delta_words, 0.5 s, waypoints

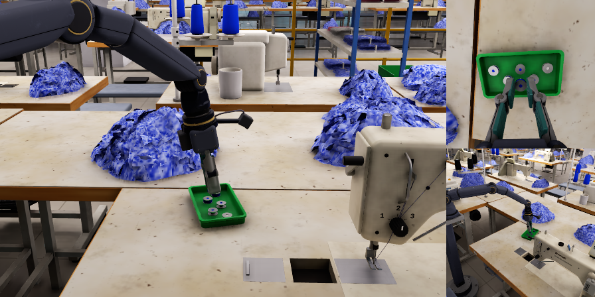R -25 401 889, 17 98 4, 21 0 -98, 20. Camera 462, 0 34 94, 100 1 0

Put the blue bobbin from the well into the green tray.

R left 17 down 29 near 4 tipaway 0 open 15
